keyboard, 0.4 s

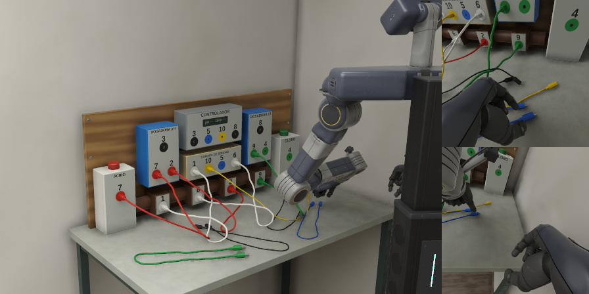R 641 652 1838, -33 94 7, -24 -16 96, 13, tips 14 27 125, 15 67 126, 6 44 75, -10 40 66, -21 39 60. L 407 710 1954, 14 86 50, 96 0 -28, 12, tips 15 -27 124, 15 -66 125, 7 -43 75, -10 -40 66, -21 -39 60. Base. Camera 769, 0 26 97, 100 -1 0

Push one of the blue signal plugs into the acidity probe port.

L> a1 f3 w3 k1 j1 x3 thumb 1 -5 -1 index 1 4 -1
